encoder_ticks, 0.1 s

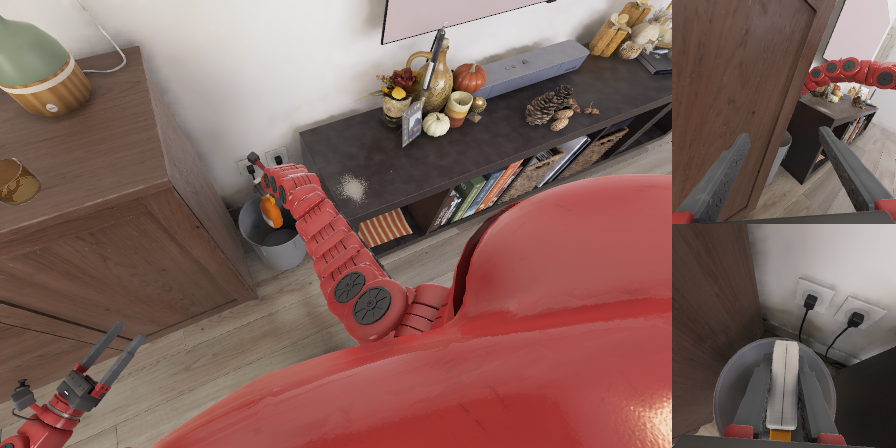R joints -32 15 16 7 -144 14 -23, 776 -48 418, 59 22 -78, 34 -94 0, 24. L joints 48 5 17 14 113 -38 100, 432 325 532, 65 -76 -7, -67 -61 41, 80. Torso joints 366. Camera 144 -26 1215, 45 -20 -87, -41 -91 0
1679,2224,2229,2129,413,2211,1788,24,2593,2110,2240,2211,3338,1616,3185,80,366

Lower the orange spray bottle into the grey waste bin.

1680,2224,2228,2129,412,2210,1787,18,2595,2111,2238,2210,3333,1616,3182,80,341
